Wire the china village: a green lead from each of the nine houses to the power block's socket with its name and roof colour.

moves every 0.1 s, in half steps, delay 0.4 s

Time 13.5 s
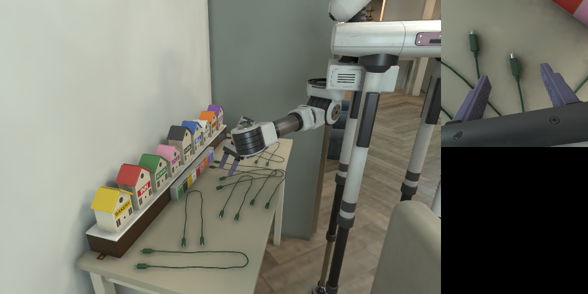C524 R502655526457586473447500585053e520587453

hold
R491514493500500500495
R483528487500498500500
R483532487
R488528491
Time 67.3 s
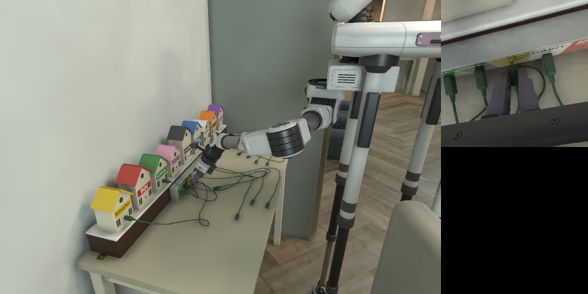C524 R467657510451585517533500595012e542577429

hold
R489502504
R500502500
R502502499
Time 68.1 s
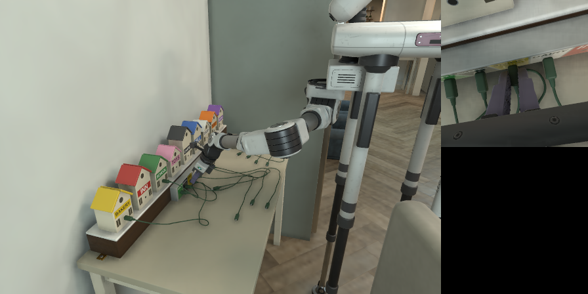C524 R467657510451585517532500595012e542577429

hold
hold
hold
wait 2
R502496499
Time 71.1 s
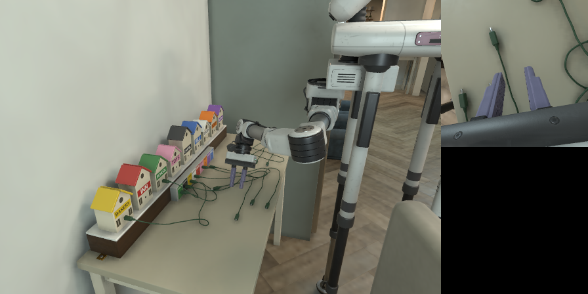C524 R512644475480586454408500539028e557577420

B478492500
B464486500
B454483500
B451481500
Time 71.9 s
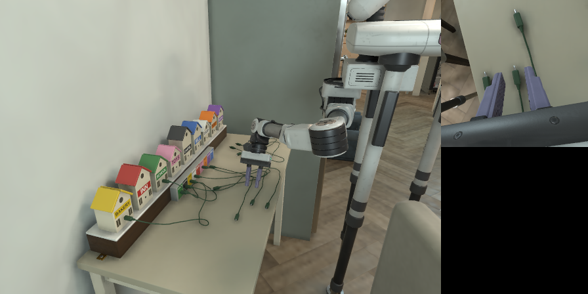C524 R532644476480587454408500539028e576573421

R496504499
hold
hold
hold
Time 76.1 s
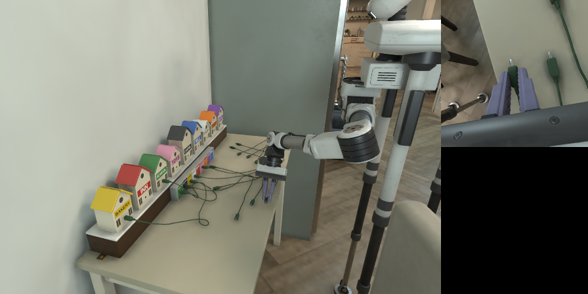C524 R539653472477587456412501547012e589575421

R412496591501570502500e451488535
R412498593503570501500e455492535
R415498594503570501500e459494534
R415498594501570502500e458496536
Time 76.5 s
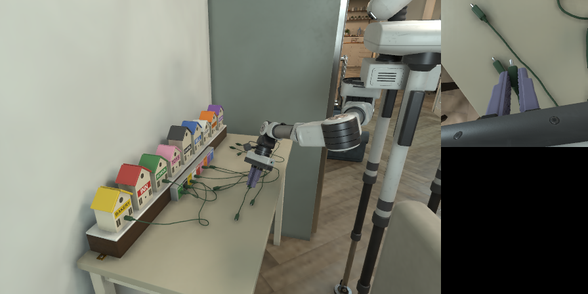C524 R524649487462587467436501577012e581571426

R416498592500568500500e460496536
R422506583502560499500e459502540
R428512571503550501500e464508536
R437520555501538502500e466516536
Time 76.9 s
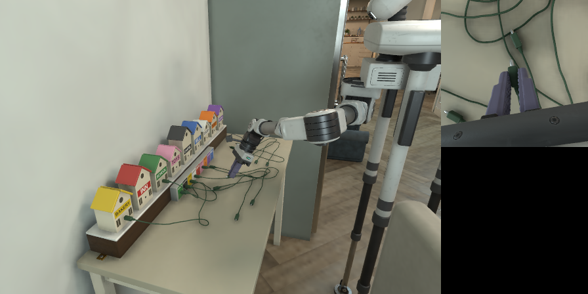C524 R505648508451587491483501599012e570569433

R446528539501524502500e471522532
R458532524500512500500
R469532513
R483520506
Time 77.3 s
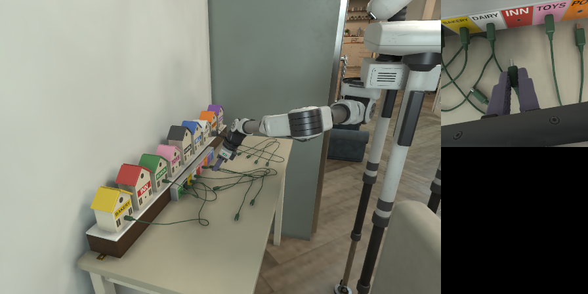C524 R489650525452587512525500597012e561569443

hold
R499500498
hold
R498500501
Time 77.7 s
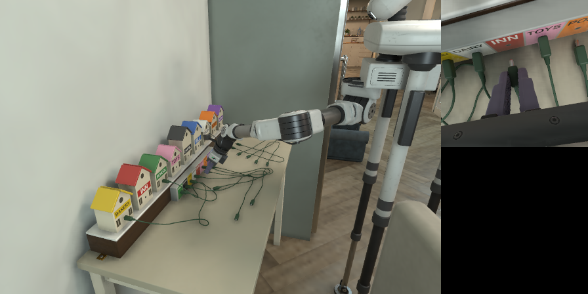C524 R480657530453587516533501594012e555575450

R494500502
R489500504
R487500505
R485498505
R486498503
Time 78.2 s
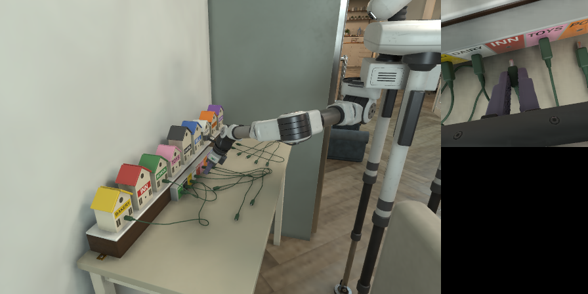C524 R480657530453587516533501594012e554575450

R487500505
R487500505
R489500504
R487500505501500502500
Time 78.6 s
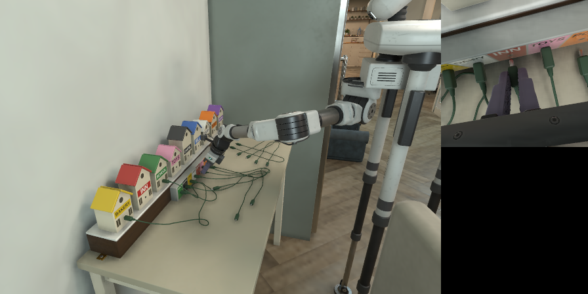C524 R477657531453587516533501594012e553575451

R482498504e493496511
R481498505
R479498506
hold
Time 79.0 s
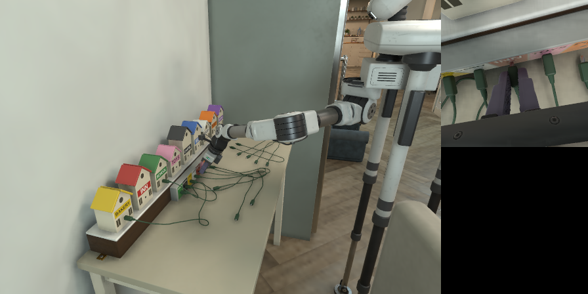C524 R475657532454587516533500594012e552576453

hold
R492498501
R499498498
R501498497
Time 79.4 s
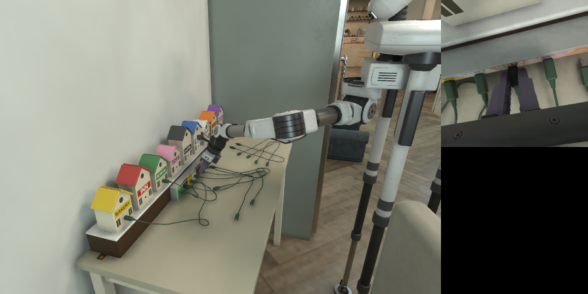C524 R474657532454588516533500594012e551575455

hold
hold
R502498499500500500516
hold
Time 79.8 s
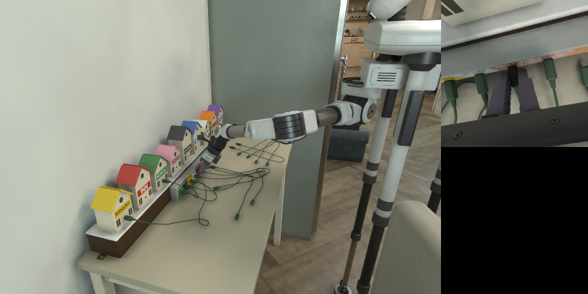C524 R474657532453587516533500594012e552576454

hold
hold
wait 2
R508488499
R527466499500496500500
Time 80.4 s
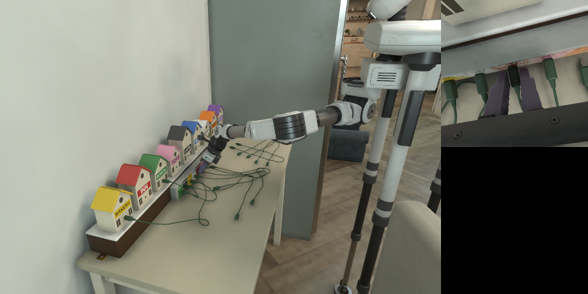C524 R474657532453587516533500594023e552576454

R545458514500486500500e507470491
R560464542500474500500e491476516
R568478571500462500500e470488551
R571492591500452500500e453502583
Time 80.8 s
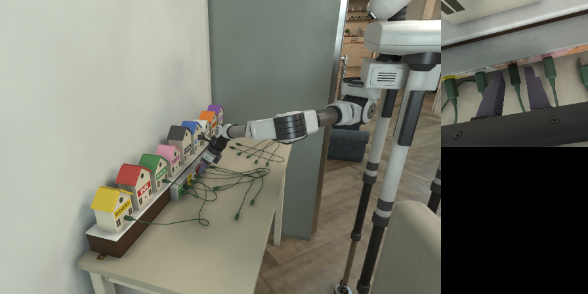C524 R475656532453587516533500594028e552575453

R572500600500448500500e448516604
R573502601502446499500e450522622
R573502601502446499500e459526627
R573500601499446498500e468526637
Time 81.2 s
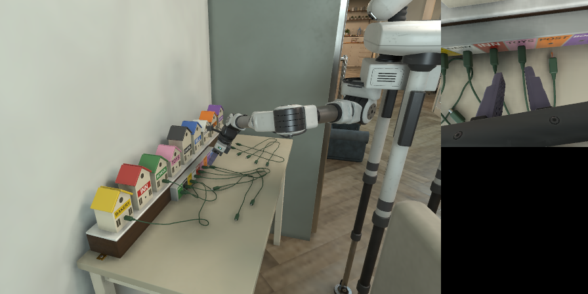C524 R489648542450587505511500599028e548571462

R574500601499448498500e480526641
R574500601500448500500e494530642
R572504595500448500500e506526640
R569516590500450500500e516510634
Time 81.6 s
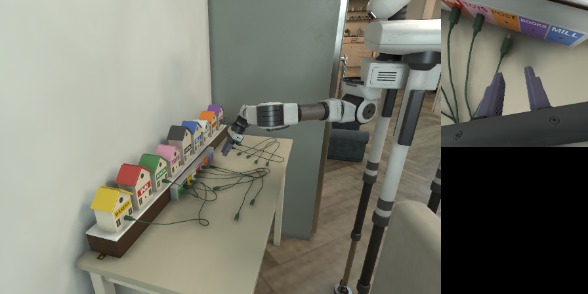C524 R504648564452587486471500596028e539576489

R550526567500462500500e518506598
R522536532500478500500e513514553
R505534507502490499500
R498516501
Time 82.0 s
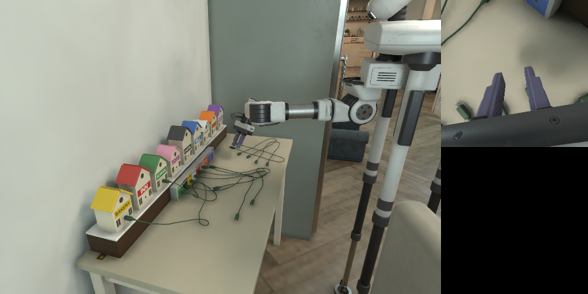C524 R520649586462587468436500577028e539581520

hold
R500500500
hold
R494508494500502500495
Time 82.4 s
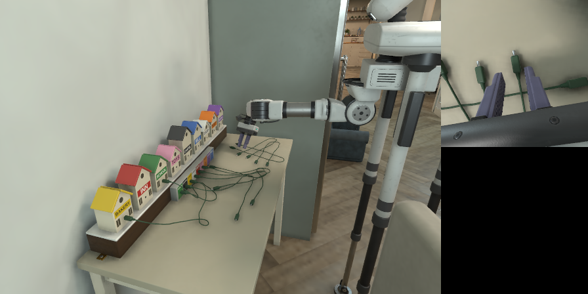C524 R525655592467586462425500566028e541583527

R484520485500504500500
R483528483500504500500
R486530486
R491524493
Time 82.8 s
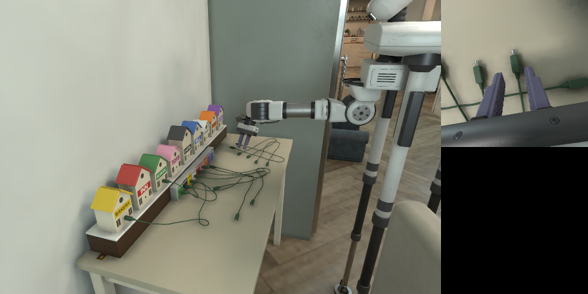C524 R524656592467587463426500567028e541584526

hold
hold
R500498500500500500477
hold
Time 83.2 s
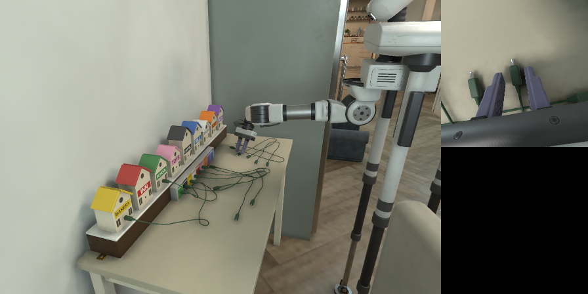C524 R522661589466587463427500568028e540586524

R500500500
hold
hold
hold
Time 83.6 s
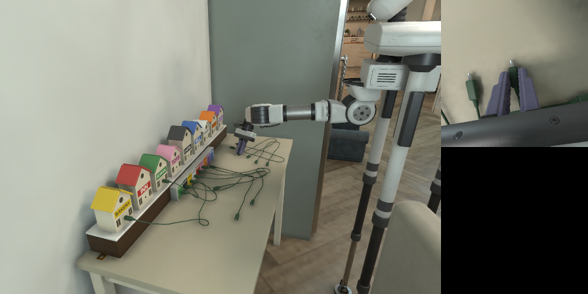C524 R521662589466587463427500568012e541587523

R501472502501502502500
R500444511501508502500e497468499
R493432534500522500500e500458513
R491438563500538500500e504454530
R488450589500554500500e509464542
R485460607500566500500e514472544
R484468616501572502500e516476543
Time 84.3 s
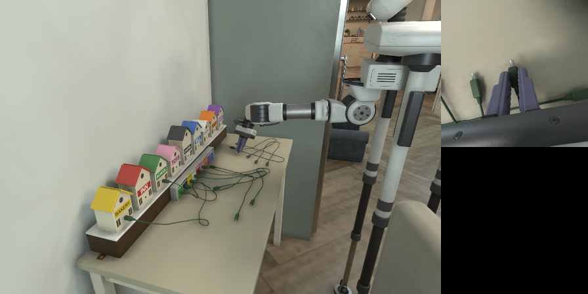C524 R521654591464587465430499571012e540581524

R485472618501572502500e517484541
R484472616501572502500e515490537
R483474612500568500500e517494534
R476482598502556499500e517500534
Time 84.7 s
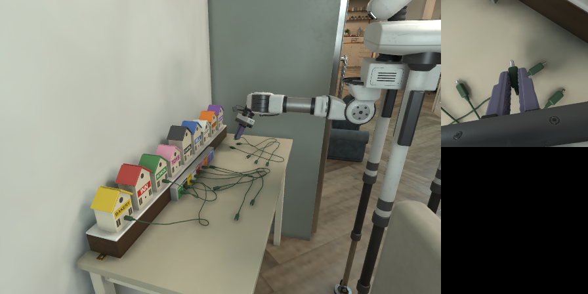C524 R518644611453587483466500594012e543574534

R469492579503542501500
R461500552503526501500
R461506529500512500500
R474506511500504500500
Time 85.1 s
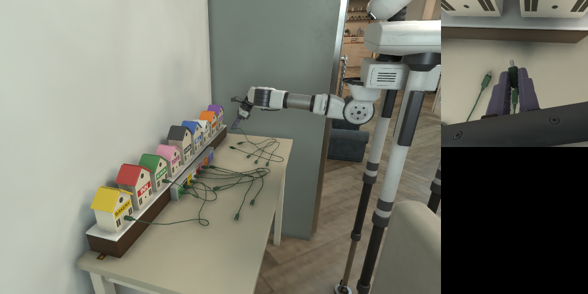C524 R515638633450586505511501599012e546573541

hold
hold
hold
hold
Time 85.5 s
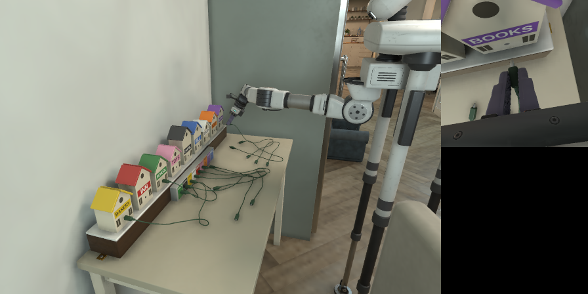C524 R508638645453587516533500595012e549575547

R500500500
hold
R496500501
R485500501
